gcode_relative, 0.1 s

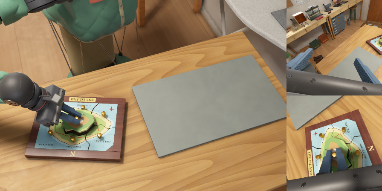R 553 -359 67, 32 52 -79, 78 -62 -9, 12. L 717 244 461, 58 -67 -47, -81 -42 -40, 110. Camera 1066 -467 913, -46 32 -83, 57 82 0

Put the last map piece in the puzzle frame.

T1 G91 G1 X0.1 Y0.1 Z0.0 A0.0 B0.0 C0.0 S0.0
T2 G91 G1 X0.0 Y0.1 Z0.0
